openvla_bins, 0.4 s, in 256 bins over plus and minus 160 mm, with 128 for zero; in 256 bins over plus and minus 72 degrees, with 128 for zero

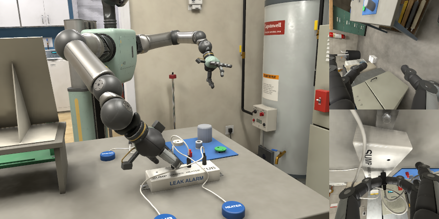R 25 152 821, 60 60 52, -52 -20 83, 6, tips 0 -13 129, 23 78 145, 0 11 131, -23 78 145. L 274 -155 1519, 19 84 -50, -36 54 76, 80, tips 0 50 145, 23 -103 129, 0 -48 146, -23 -103 129. Base. Camera 391, -4 -97 -23

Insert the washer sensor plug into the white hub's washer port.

128 133 129 128 128 128 0 128 128 128 128 128 128 128 128 128 128 128 128 128 128 128 128 128 128 162 128 128 128 128 128 128 128 128 128 128 128 128 128 128 128
